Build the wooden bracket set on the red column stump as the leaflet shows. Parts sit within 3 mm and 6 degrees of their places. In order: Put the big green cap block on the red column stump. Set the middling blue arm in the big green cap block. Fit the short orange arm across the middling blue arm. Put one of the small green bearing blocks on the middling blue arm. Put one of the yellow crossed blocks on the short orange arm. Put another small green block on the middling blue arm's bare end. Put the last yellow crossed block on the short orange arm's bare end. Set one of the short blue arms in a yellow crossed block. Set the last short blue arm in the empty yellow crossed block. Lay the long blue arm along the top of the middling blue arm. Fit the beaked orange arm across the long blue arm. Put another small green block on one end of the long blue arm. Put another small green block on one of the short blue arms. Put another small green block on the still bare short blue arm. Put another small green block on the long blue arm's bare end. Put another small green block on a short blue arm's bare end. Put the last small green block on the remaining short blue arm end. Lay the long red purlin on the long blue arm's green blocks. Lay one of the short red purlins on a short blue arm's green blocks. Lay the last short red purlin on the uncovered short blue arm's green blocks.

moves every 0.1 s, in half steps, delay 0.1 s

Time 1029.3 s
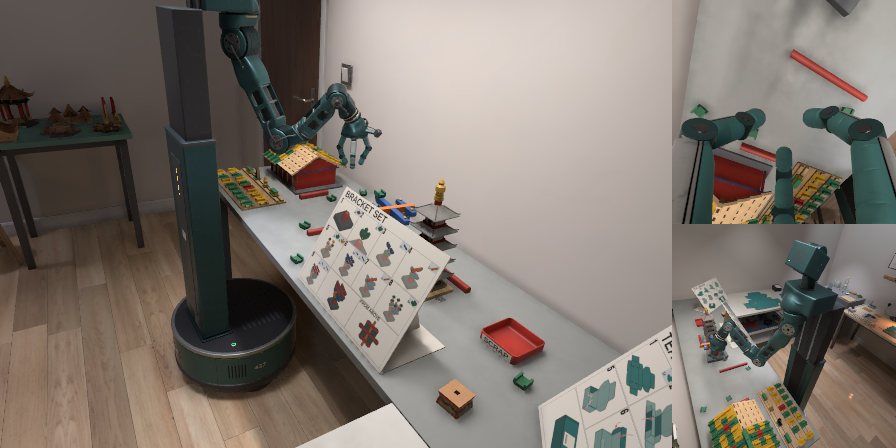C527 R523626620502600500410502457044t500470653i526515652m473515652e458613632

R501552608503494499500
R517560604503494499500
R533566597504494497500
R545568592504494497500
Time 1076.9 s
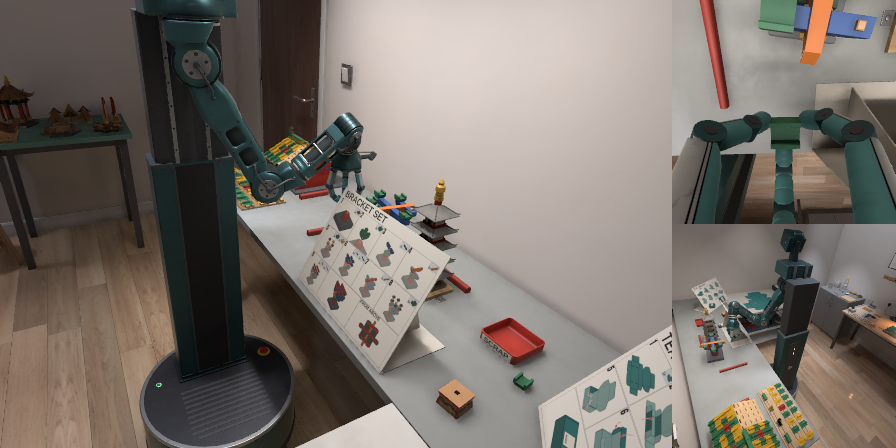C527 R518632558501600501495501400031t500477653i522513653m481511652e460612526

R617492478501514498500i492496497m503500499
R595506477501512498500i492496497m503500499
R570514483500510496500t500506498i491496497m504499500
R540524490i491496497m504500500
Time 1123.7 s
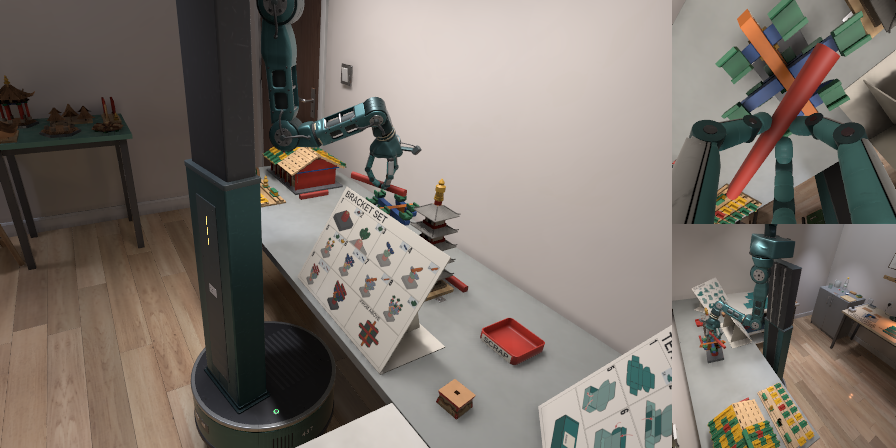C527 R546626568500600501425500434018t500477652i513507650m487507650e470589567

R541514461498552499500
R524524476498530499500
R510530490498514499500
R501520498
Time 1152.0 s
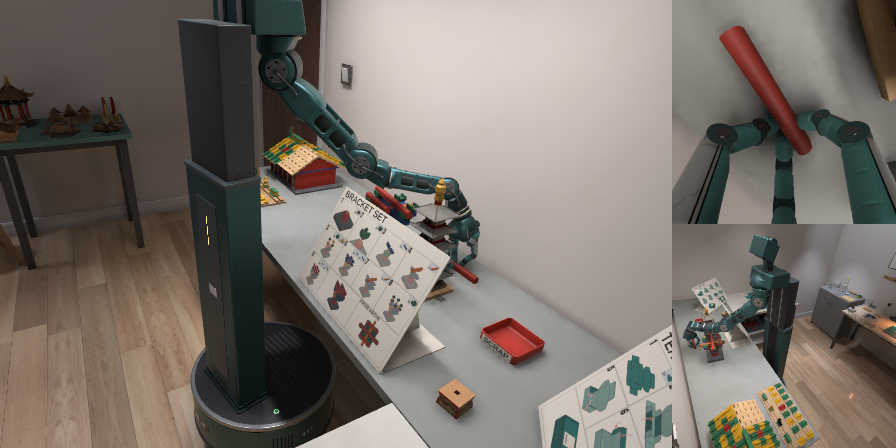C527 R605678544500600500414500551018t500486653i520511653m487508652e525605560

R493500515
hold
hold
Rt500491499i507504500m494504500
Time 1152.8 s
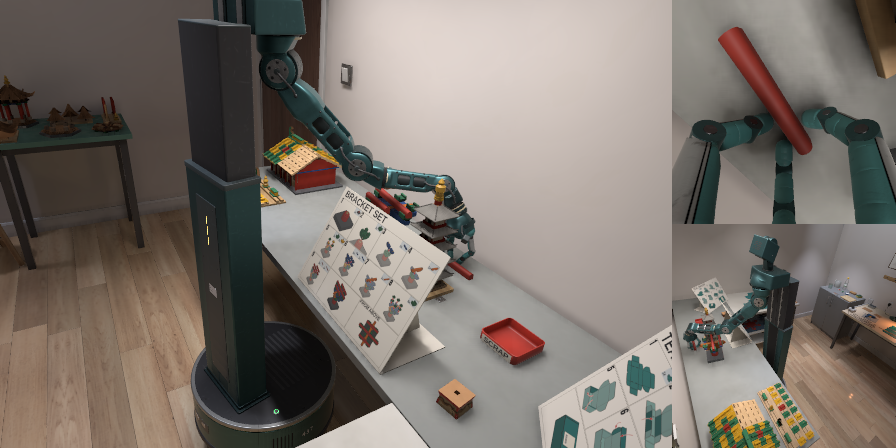C527 R603678547500600500415500553030t500479651i525514653m482510651e523607562

Rt500500501i501501500
Rt500502501
hold
Rt500501500
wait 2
R508500486
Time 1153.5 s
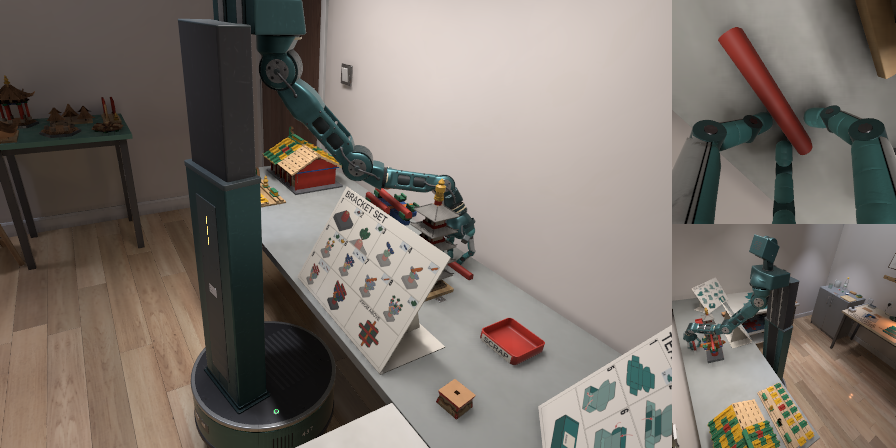C527 R603678547500600500415500553034t500478652i527516652m481511652e523607562

R515502474
R521500470
R517502475500498500500
R510500485
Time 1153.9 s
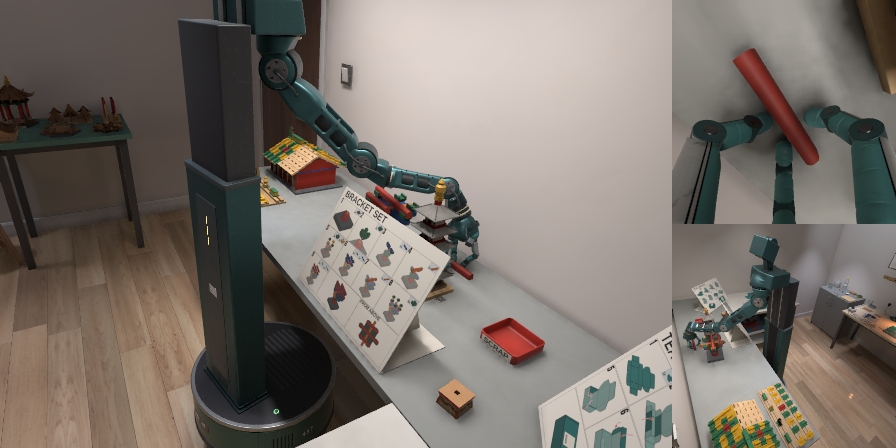C527 R606678543500600500415500553034t500478652i527516652m481511652e527603560

R502500494
hold
hold
Rt500504501i497498501m503498500
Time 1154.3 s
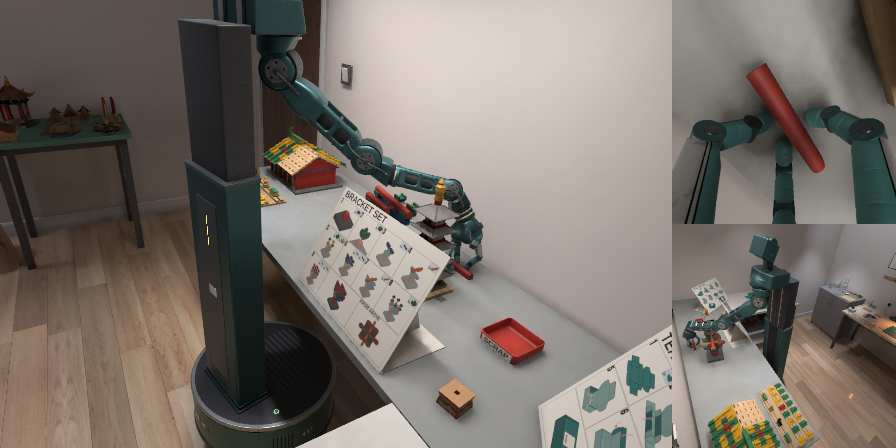C527 R607678541500600500415500552034t500478652i527516652m481511652e529601559

hold
Rt500505501i496498501m503498501
Rt500505500i495497500m503498501
Ri495497499m503498500
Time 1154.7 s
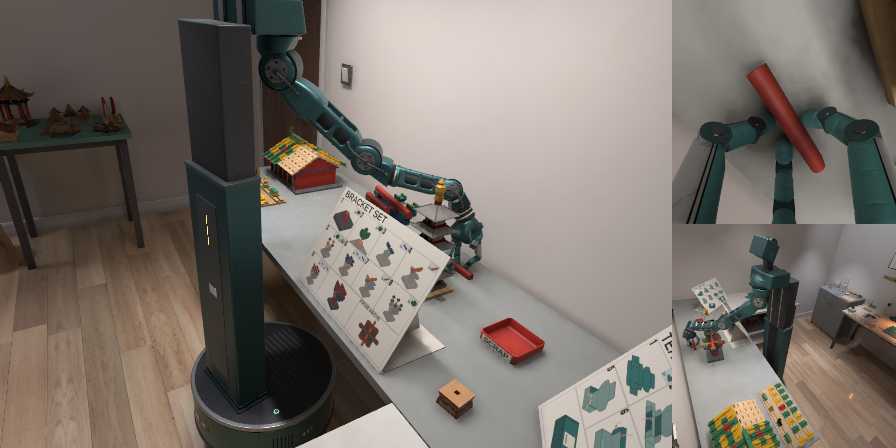C527 R607678541500600500415500552027t500482653i525514653m483510653e529601559

Rt500503499i495497499m503498500
Ri496498499m504498500
Rt500502498i494497498
Rt500503499i494496498m503498500
Rt500503499i493496498m504498500
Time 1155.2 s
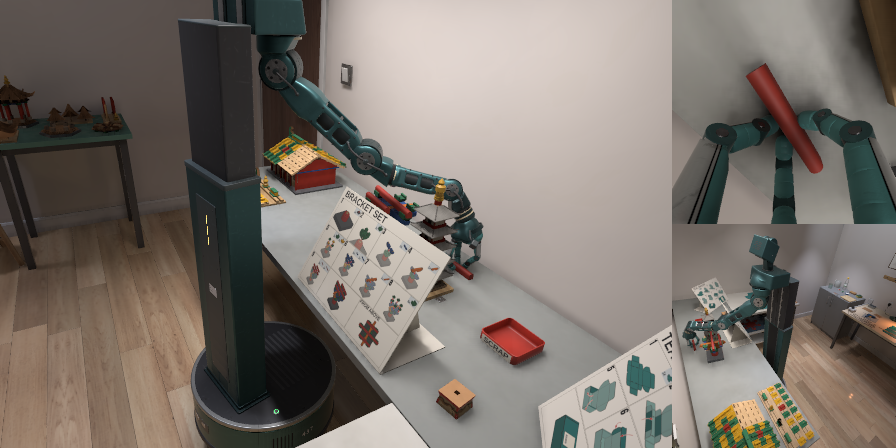C527 R607678541500600500415500552020t500485652i521512653m487508654e529601559

Rt500503499i493496497m505497499
Rt500503499m506497498
R500498500i492496497m508496496
R500490500e500490500
R500474500e502472501
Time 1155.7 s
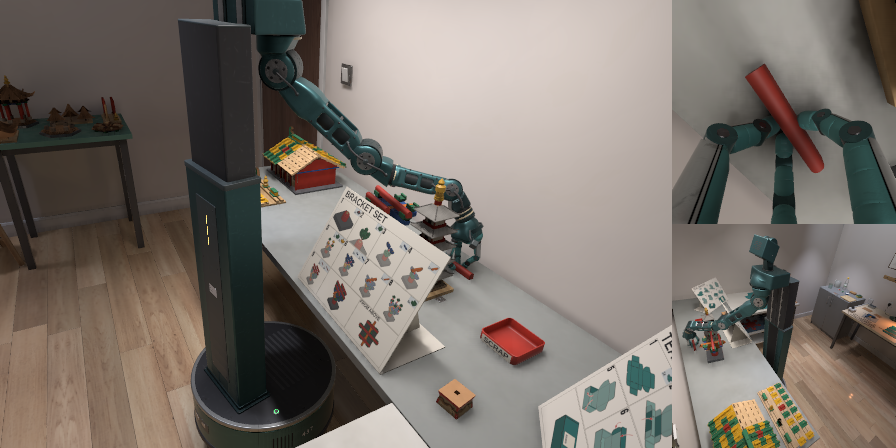C527 R607678541500600500415500552017t500487652i521512653m489507654e529601559

R500462500e503460500
R499462502e500462500
R499474502e500472500
Re500488500
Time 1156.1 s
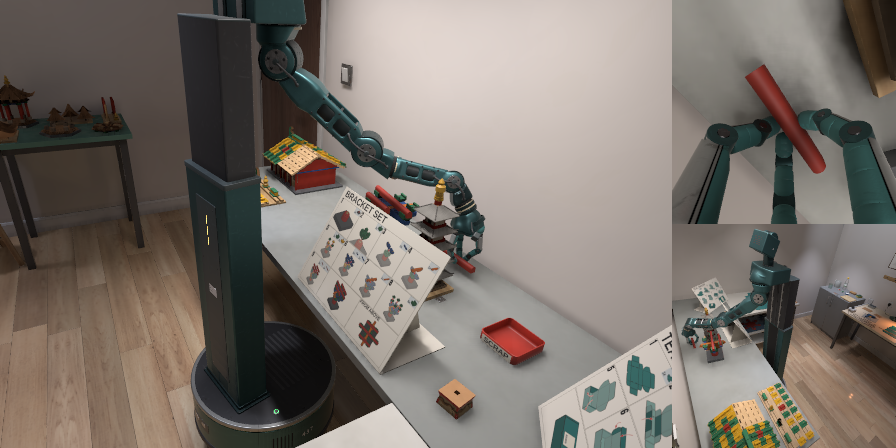C527 R607671541500600500415500552016t500487652i521512653m490506653e529594559

hold
hold
hold
R496480512
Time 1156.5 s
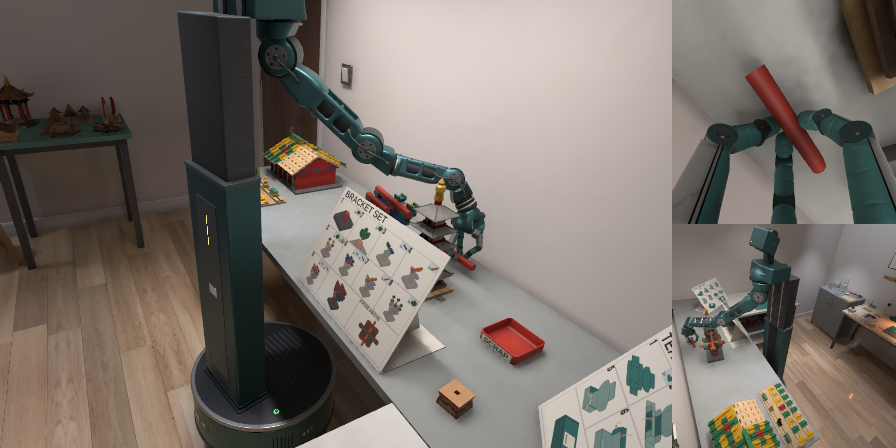C527 R607670541500600500415500552016t500487652i521512653m490506653e529592559

R490458525500502500500
R485436542
R479418552500504500500
R473408560
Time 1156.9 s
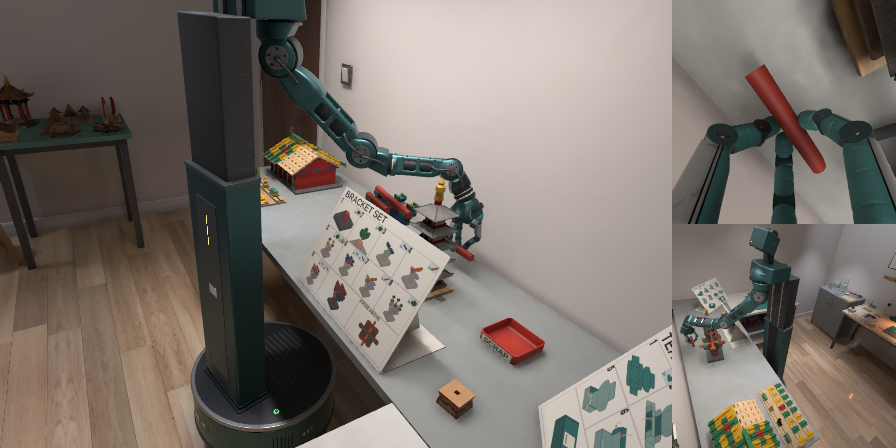C527 R605662546500600500415500553016t500487652i521512653m490506653e525598562

R469404562500504503500
R463404563500504503500
R455408561499504502500
R437418557499504502500
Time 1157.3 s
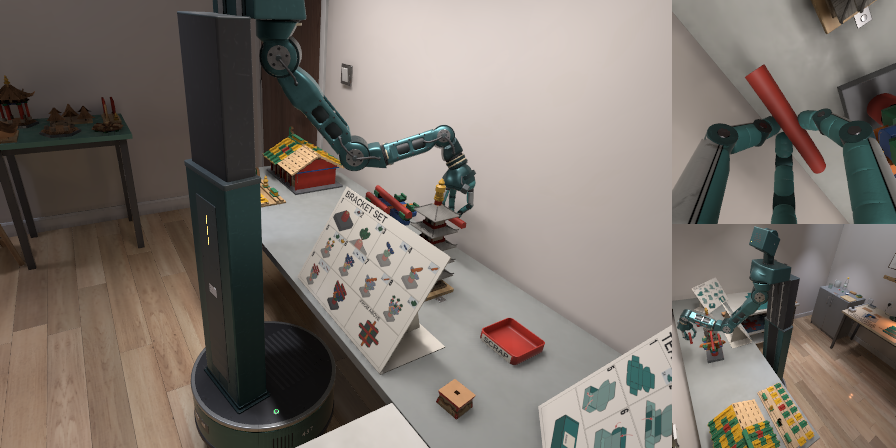C527 R599641559501600500417501555016t500487652i521512653m490506653e520602568

R421434552500506503500
R405460540500506503500
R399484525500506503500
R415502515
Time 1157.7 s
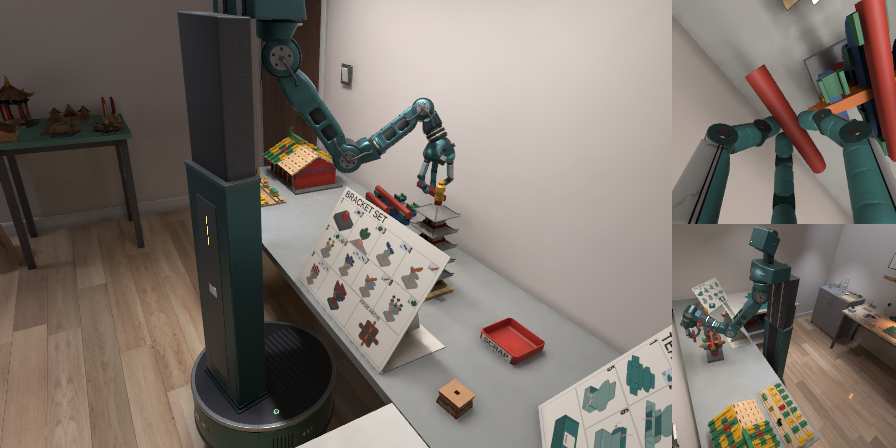C527 R582627570501600499419501559016t500487652i521512653m490506653e513607574

R440514509500502503500
R466526504500502503500
R486530502
R497520500
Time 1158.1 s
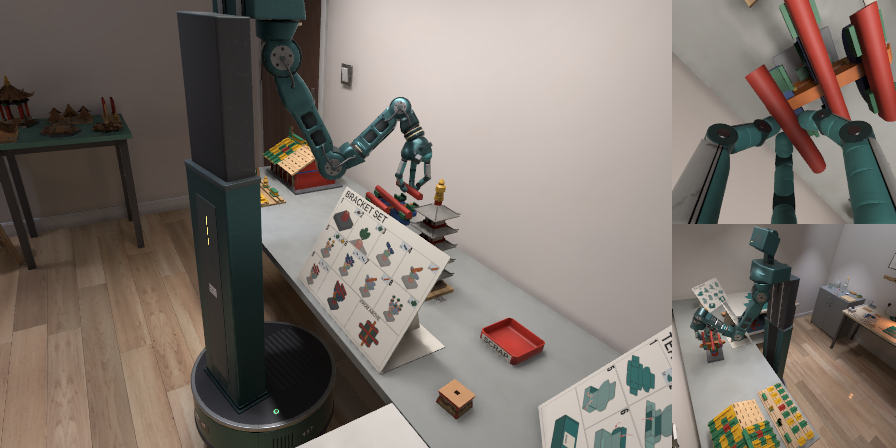C527 R568629573500600500420501560016t500487652i521512653m490506653e503613574

hold
R500500500
hold
R500500500
R500504500499502502500
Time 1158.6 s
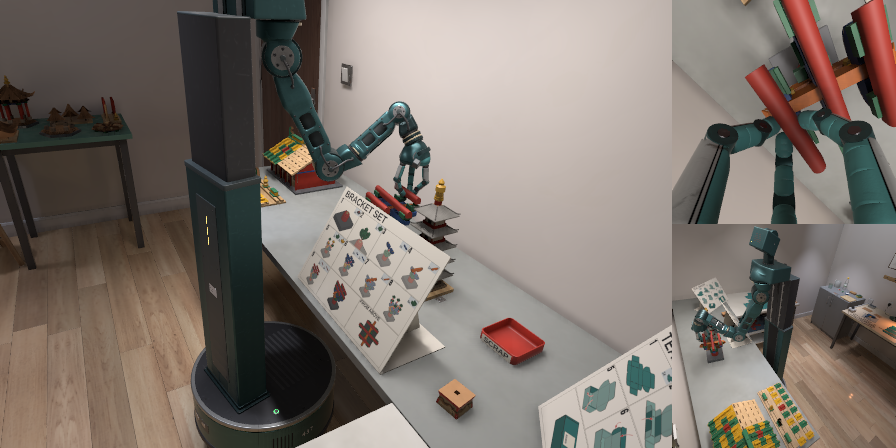C527 R567632573500600500420500560016t500487652i521512653m490506653e501613574

R503508500496504502500
R503510500495504503500
R503510500496504502500
R500508500
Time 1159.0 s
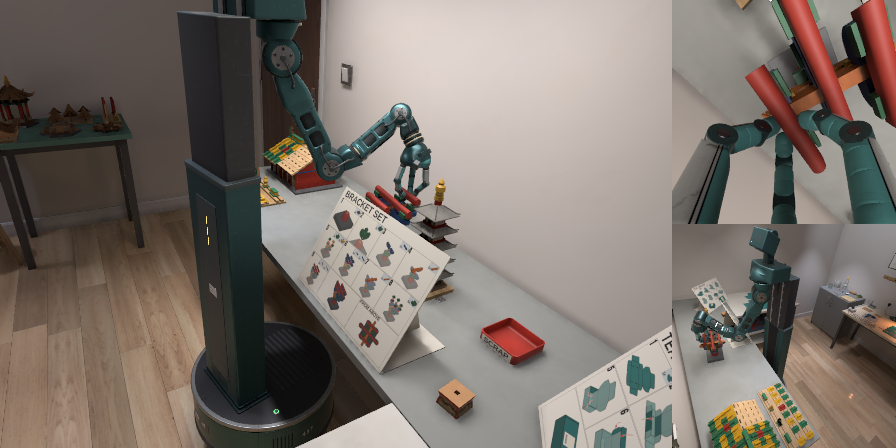C527 R568634573498600497422500562016t500487652i521512653m490506653e502613575

R500508500
R500508500
R500508500500502500500
R500508500500504500500
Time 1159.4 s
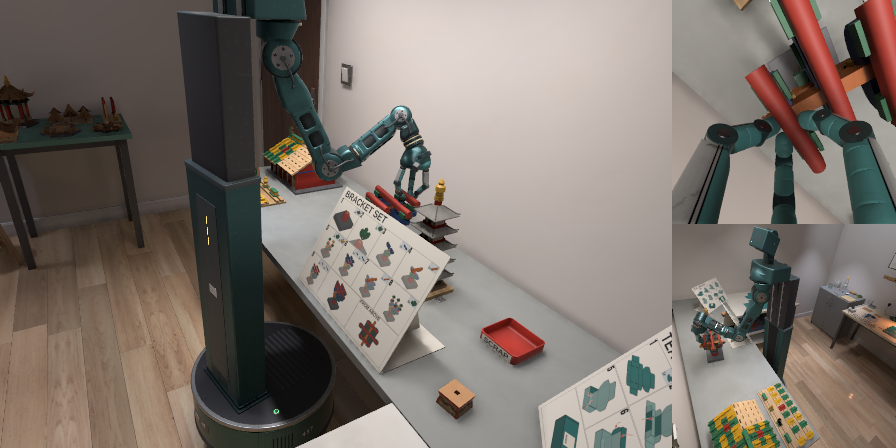C527 R568635573498600496422501563016t500487652i521512653m490506653e501613575

R500506500
hold
hold
hold
Rt500496499i504502500m497502500
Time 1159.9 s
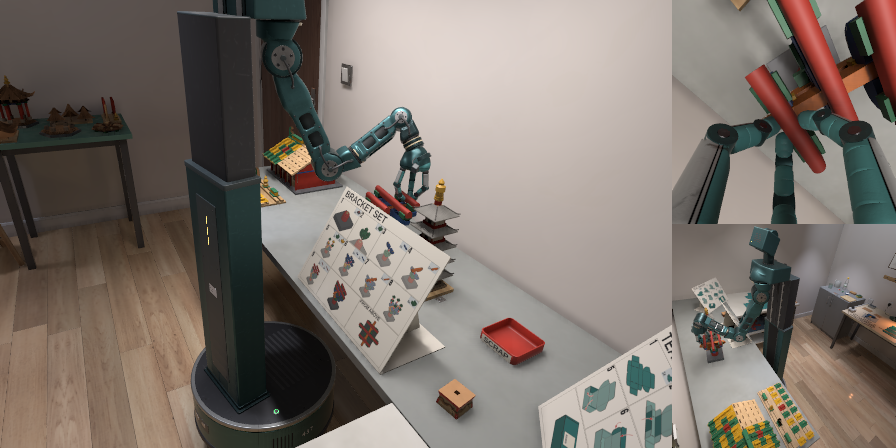C527 R568636572498600497423501564016t500487652i521512653m490506653e501614575

Ri503502499
Rt500496499i503502499
Rt500494501i504502500m497502500
Ri503502500m497502500
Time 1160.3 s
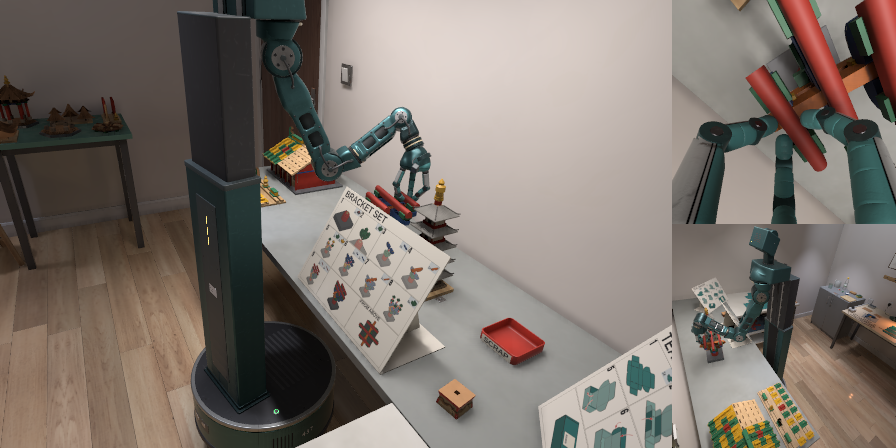C527 R568636572498600497423501564022t500484651i524514653m488507653e501614575

Rm497502500
Rm497502500
hold
Rm498501499
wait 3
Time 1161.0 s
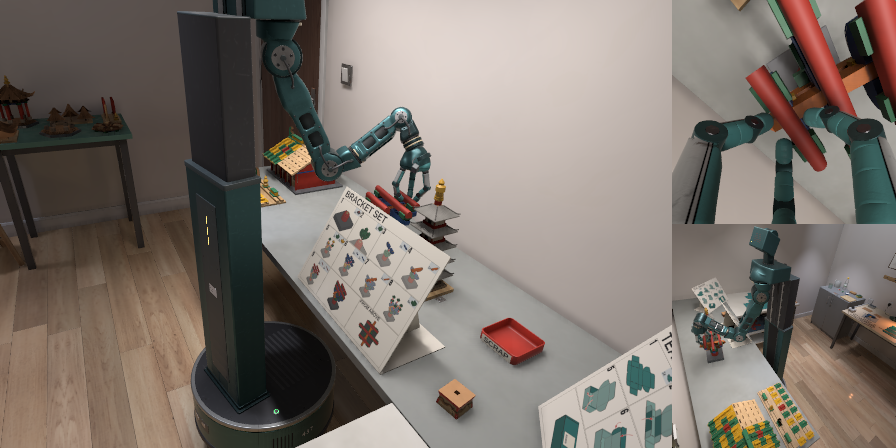C527 R568636572498600497423501564031t500479652i527516653m483510652e501614575

R500492500
R500480500
R500468500
R500464500
R500470500
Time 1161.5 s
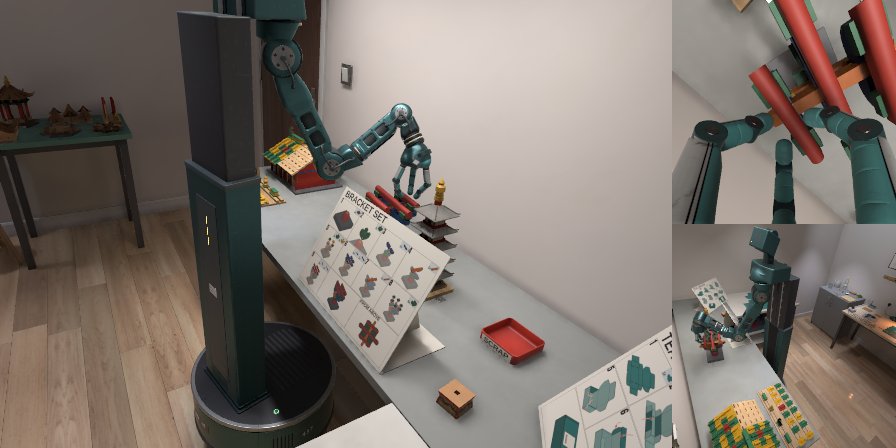C527 R568632572498600497423501564032t500479652i527516653m483510652e502613575

R500478500
hold
R500496500
hold
